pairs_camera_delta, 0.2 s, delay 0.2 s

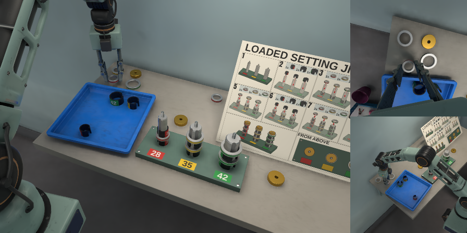R -225 -149 1019, -2 71 70, 99 -7 9, 38. Base. Camera 653, 2 -72 -70

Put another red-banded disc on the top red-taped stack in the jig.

position x=+35 y=-16 z=-87 rotation rx=-0.1 ry=-0.1 rz=+0.1 grip=-9 | base forward=+0 left=+0 turn_left=+0.0
